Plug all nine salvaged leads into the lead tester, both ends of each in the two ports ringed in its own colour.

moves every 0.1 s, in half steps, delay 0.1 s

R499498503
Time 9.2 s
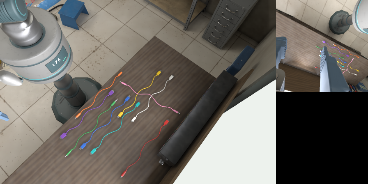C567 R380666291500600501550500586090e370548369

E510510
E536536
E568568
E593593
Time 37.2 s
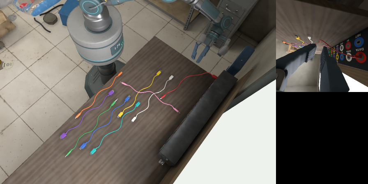C567 R588739397452556432574484435019e537654449

hold
hold
hold
R477494488500502500500
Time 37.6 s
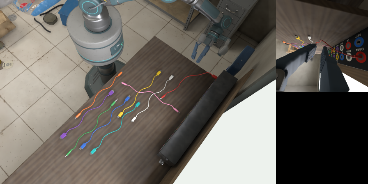C567 R589739397452556432574484435019e537655450

R456492476
R430488460499504502500
R411488449499508502500
R402488442499508502500
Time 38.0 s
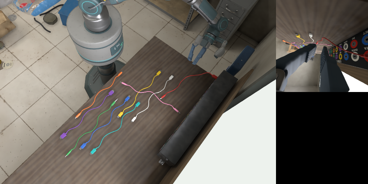C567 R578738391450555433573484433019e533644445

R398486437498508503500
R398488434496510502500
R398492429496510502500
R404498423497510505500
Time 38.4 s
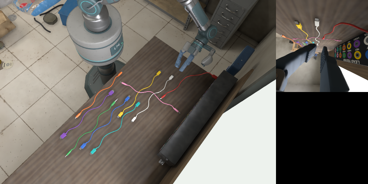C567 R557736377445553435569484429019e526633435

R414506416497508505500
R438522408497508505500
R463538406495508504500
R484550420496506504500
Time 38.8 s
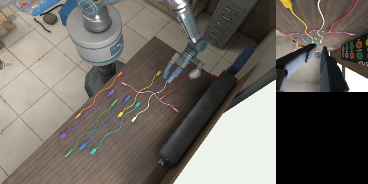C567 R541739359440550438565485425019e523637422

R493552444
R497544472497500501500
R500534491
R501518498
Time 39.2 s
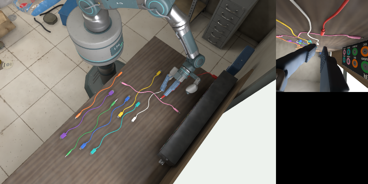C567 R540750348437547438563485424019e525647416

hold
hold
hold
hold
R499498502
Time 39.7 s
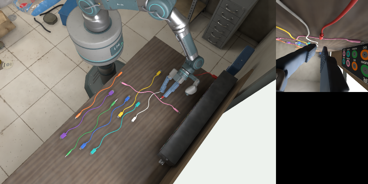C567 R540751348437547438563484424019e526648416

R500498504
hold
R501496503
hold
hold
